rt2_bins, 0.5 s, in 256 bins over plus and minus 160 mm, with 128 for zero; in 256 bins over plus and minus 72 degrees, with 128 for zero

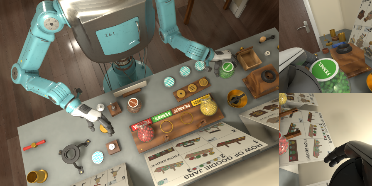R 510 -220 1042, 64 3 -77, 51 73 45, 87, tips 15 -4 124, 21 97 126, 4 98 125. L 440 418 960, 44 25 -87, 11 -97 -22, 76, tips 15 -1 125, 21 -93 126, 3 -93 126. Base. Camera 714 -87 1853, -34 8 -94, 37 93 -6

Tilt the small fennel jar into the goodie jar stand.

0 128 128 128 128 128 128 25 128 128 128 128 128 128 128 128 128 150 62 153 154 154 59 91 128 128 128 128 128 128 128 128 128 128 128 128
